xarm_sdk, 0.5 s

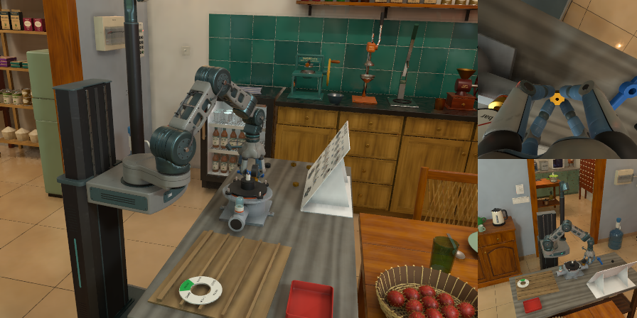R 362 340 56, 0 1 -100, 29 96 0, 19, tips 0 -19 156, 19 0 157, 0 19 157, -19 0 157. Base. Camera 816 -1187 705, -30 89 -34, 94 33 3
arm.set_servo_cartesian([362.0, 339.9, 55.7, 179.7, -0.1, 163.2])
arm.set_gripper_position(102)
arm.move_thumb(0.0, -19.3, 156.5)
arm.move_index(18.9, 0.0, 156.7)
arm.move_middle(0.0, 19.0, 157.1)
arm.move_ring(-19.5, 0.0, 156.6)
base.move(0.0, 0.0, 0.0)

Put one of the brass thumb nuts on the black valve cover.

arm.set_servo_cartesian([361.8, 331.3, 114.8, 179.9, 0.0, 175.5])
arm.set_gripper_position(23)
arm.move_thumb(0.0, -5.4, 149.7)
arm.move_index(-1.9, 0.0, 145.7)
arm.move_middle(0.0, -1.9, 145.0)
arm.move_ring(1.4, 0.0, 145.3)
